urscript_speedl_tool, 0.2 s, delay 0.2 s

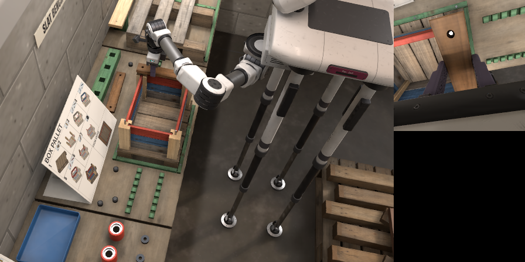R -21 1334 1252, 0 100 0, 17 0 99, 43. Base. Camera 1583, 10 81 58, 99 -12 0

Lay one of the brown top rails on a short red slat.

speedl(in_tool([0.000, 0.000, 0.021, 0.00, 0.00, 0.00]), a=5)
rq_move(178)
set_base([0.000, 0.000, 0.00])
